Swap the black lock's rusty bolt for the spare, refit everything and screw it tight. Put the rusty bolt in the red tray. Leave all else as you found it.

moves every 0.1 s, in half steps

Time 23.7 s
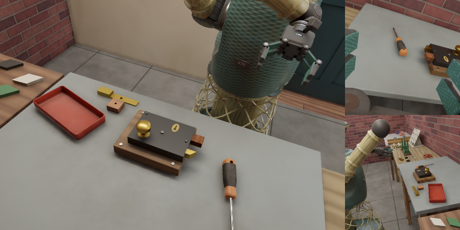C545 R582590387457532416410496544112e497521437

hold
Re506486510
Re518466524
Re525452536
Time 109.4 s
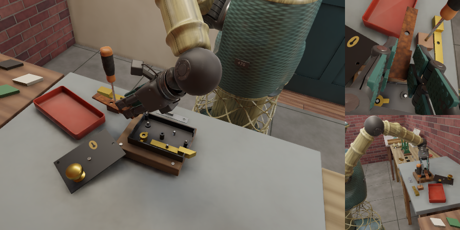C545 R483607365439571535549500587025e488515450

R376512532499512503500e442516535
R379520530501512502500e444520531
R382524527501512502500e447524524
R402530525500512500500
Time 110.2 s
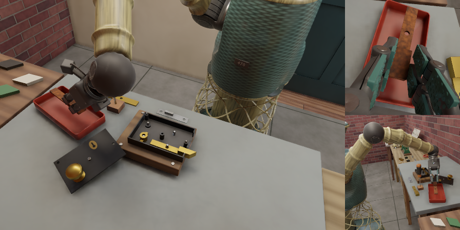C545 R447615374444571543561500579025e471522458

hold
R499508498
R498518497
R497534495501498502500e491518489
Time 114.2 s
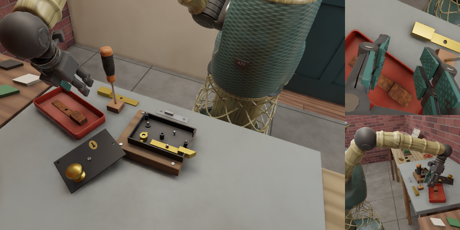C545 R443613390517587547594500465046e457525476

R515502550503600498500e476488582
R520504546506598494500e478488585
R524508542507596488500e478490592
R527510539508598483500e479492601
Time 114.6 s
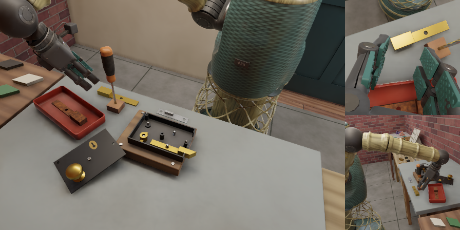C545 R447614400548584525546500411046e452523494

R530514536505596478500e478498611
R533516529501594476500e482502621
R531516523499582477500e487504613
R524514515498562482500e491506591
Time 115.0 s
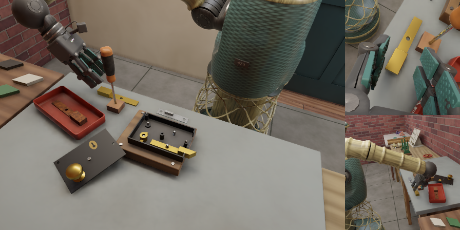C545 R453617407566574487481500402046e448522517

R516510506498536489500
hold
hold
hold
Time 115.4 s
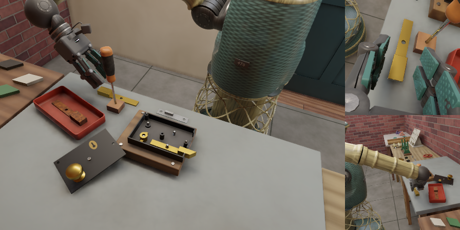C545 R455618407567571476466500406046e448523524

R500512500
R500526496498500501500
R500536496
R502536499
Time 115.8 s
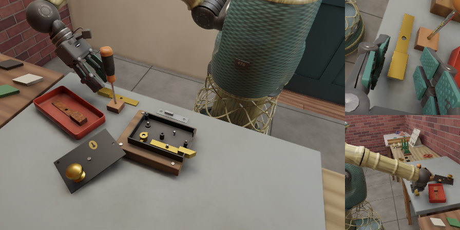C545 R455623407566571476466500406046e446525523

R500526500
R500514500
R502506499
R503502501
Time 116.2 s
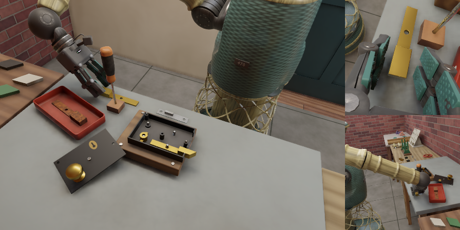C545 R455627407566571476466500406046e445526521

hold
hold
R502498499500500500460
R502498499500500500460
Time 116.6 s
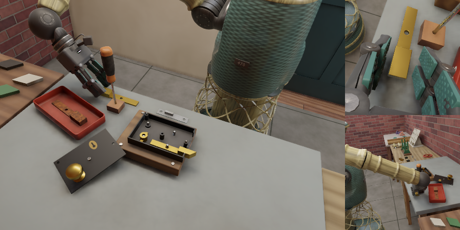C545 R455627407566571476466500406034e445526522

R500500500500500500460
R500500500500500500475
hold
hold
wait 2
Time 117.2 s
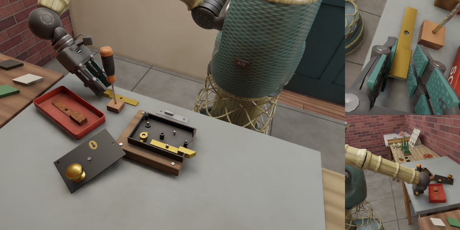C545 R455627407566571476466500406025e445526521

R511480514501494502500
R522460531500484504500
R545446556501468509500e526468533
R564444575502452511500e530464533
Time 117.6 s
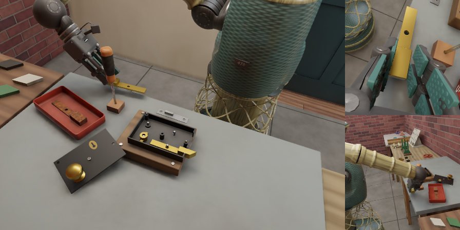C545 R461619416566574487482499402025e449522526

R579442575501436513500e537458517
R587440558501426516500e542456495
R598438530499416517500e543456463
R599440503497412514500
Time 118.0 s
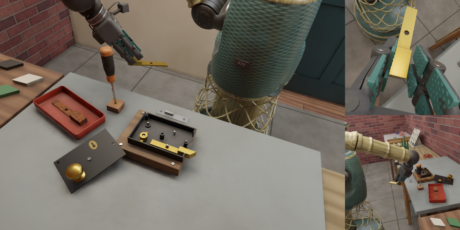C545 R480607426554582521537499407025e457513526

R596450472495408510500
R592458446494406509500
R587468424496406505500e543482366
R580478413497408502500e541494360
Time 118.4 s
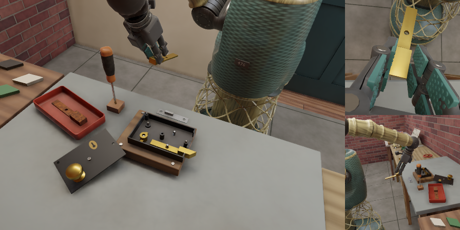C545 R499599414525585546588500452025e467506502

R572490404499410498500e548502356
R564496400502414499500e553510357
R559502396506416498500e558520361
R555508394508414502500e563526365
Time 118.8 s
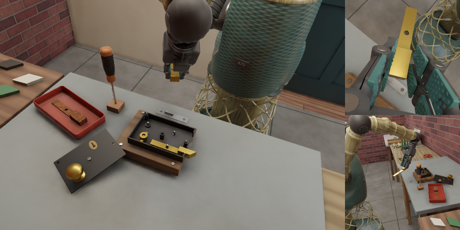C545 R511598395496584554600500507025e479507472

R552516391509414504500
R549520391512412507500
R546526390514412510500e579534390
R543532392513412513500e582530405
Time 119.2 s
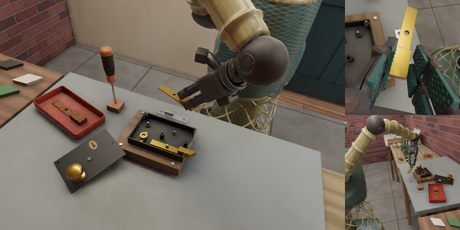C545 R523604368454577545569499572025e495514445

R535538402510420515500e599508432
R528540418507432515500e590502452
R517532452503458508500
R501524483499484503500
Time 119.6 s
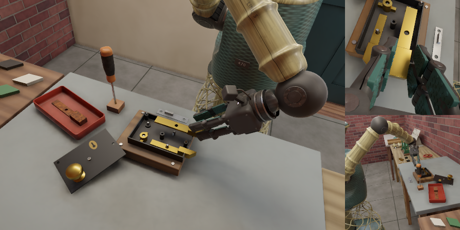C545 R528612354434571525534499594025e511517433

R493510500
hold
hold
hold
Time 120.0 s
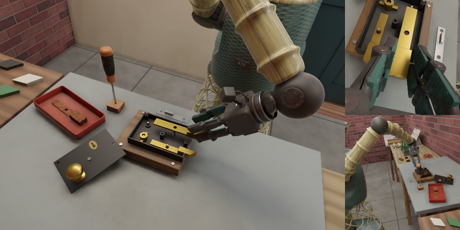C545 R528613354434571525535499594025e511517433

hold
hold
R500500500
R500502500499500503500
R501504502
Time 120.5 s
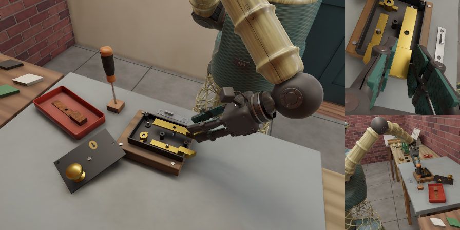C545 R528613354434571525535500594025e511517433

R501508502
R500510500
R500510500
R501510502
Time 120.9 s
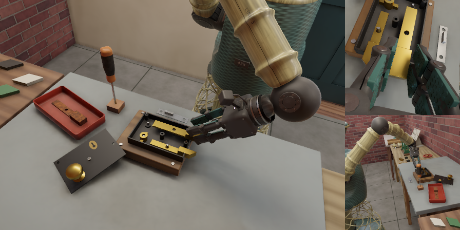C545 R528615354434571525535500594025e512518432

R501510502
R500510500
R500512500
R500510500
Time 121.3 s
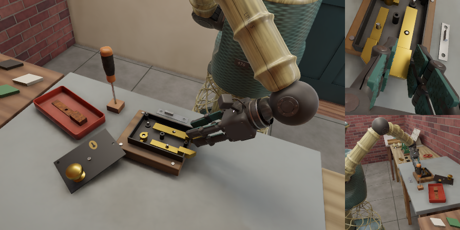C545 R528617354434571525535500594025e512519431

R500510500
R500510500
R500510500e494508494
R500498500e498500501
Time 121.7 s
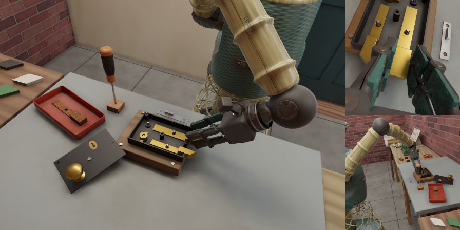C545 R528619354433570525535500594025e512520430

Re502496503
hold
hold
hold
hold
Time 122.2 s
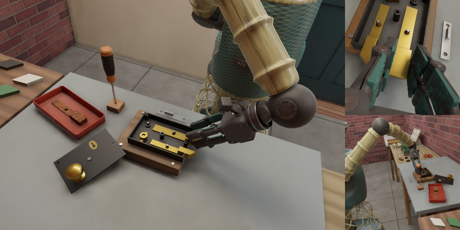C545 R528619354434571525535500594025e512519430

R499500503500500500512
hold
hold
hold
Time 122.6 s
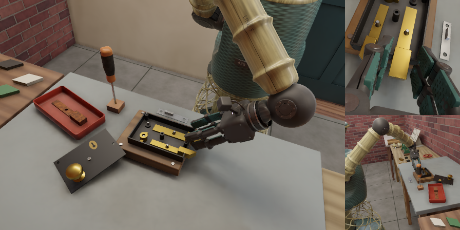C545 R528619354434571524535500594037e512519431

hold
hold
R500482500
R499464503
R490454518
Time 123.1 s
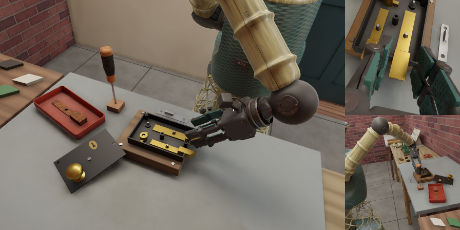C545 R527617354434571525535500594037e512517432

R476458541e476470544
R455468571e453464563
R441482597e441462578
R436504607500502500500e436468579
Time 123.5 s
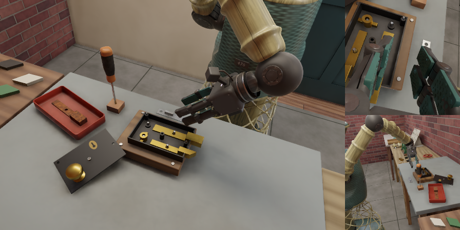C545 R519609368433571524535500594037e503510446

R440526602e439480568
R448540583e449492547
R464542559e464502525
R483528530
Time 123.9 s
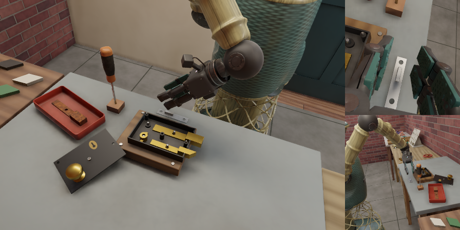C545 R508616386434571524535501594037e493507456

hold
hold
hold
R501504502502500499481
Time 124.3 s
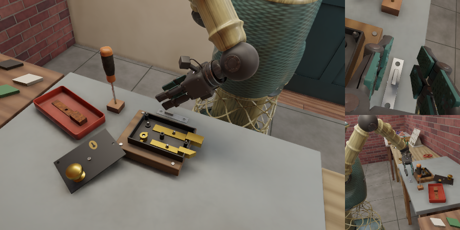C545 R507617387434571525535500594037e492508457

R501508502
R503514501
R503520501500502500500
R503532501
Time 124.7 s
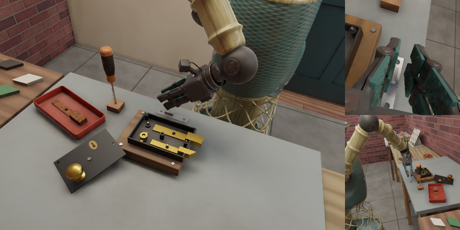C545 R508620387434571526536500593018e492509455

R502540499
R502534499e495518482
R500520500
R500508500
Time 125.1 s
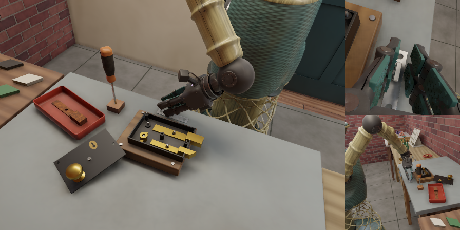C545 R508627387434571526536499593018e492512451

hold
hold
hold
R500498500500500500482
